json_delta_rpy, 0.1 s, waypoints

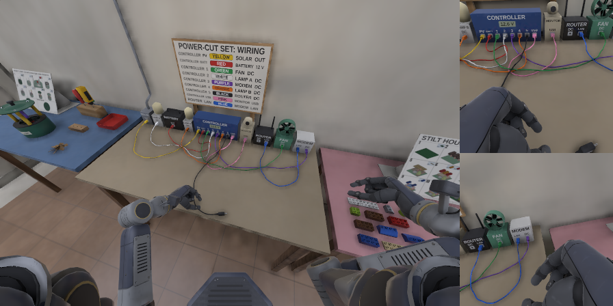R 358 -383 259, 45 56 -70, 78 -63 0, 9, tips 15 29 125, 15 64 125, 7 43 74, -10 41 66, -21 39 60. L 399 126 87, -1 -57 -82, -100 2 0, 9, tips 15 -30 125, 15 -64 126, 6 -43 74, -10 -40 66, -22 -39 60. Base. Head 0 46. Camera 111 -2 671, 70 0 -72, 0 -100 0

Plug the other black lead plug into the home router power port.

{"right": {"position": {"x": 0.4, "y": 0.1, "z": -0.2}, "rotation": {"roll": -0.1, "pitch": 0.1, "yaw": 0.0}, "grip": 0.11, "thumb": {"thumb_x": 0.7, "thumb_y": -0.3, "thumb_z": -0.1}, "index": {"index_x": -0.1, "index_y": -0.2, "index_z": 0.0}, "middle": {"middle_x": -0.9, "middle_y": 0.2, "middle_z": -0.7}, "little": {"little_x": 0.2, "little_y": -0.1, "little_z": 0.0}}, "left": {"position": {"x": 0.4, "y": 0.4, "z": -0.2}, "rotation": {"roll": -0.4, "pitch": 0.3, "yaw": 0.2}, "thumb": {"thumb_x": -0.2, "thumb_y": 0.0, "thumb_z": 0.0}, "index": {"index_x": -0.2, "index_y": 0.3, "index_z": 0.0}, "middle": {"middle_x": -0.1, "middle_y": -0.1, "middle_z": 0.2}, "ring": {"ring_x": 0.0, "ring_y": -0.1, "ring_z": -0.3}, "little": {"little_x": 0.2, "little_y": 0.0, "little_z": 0.0}}, "base": {"forward": -19.4, "left": -30.8, "turn_left": -1.1}, "head": {"pan": 0.4, "tilt": -0.3}}
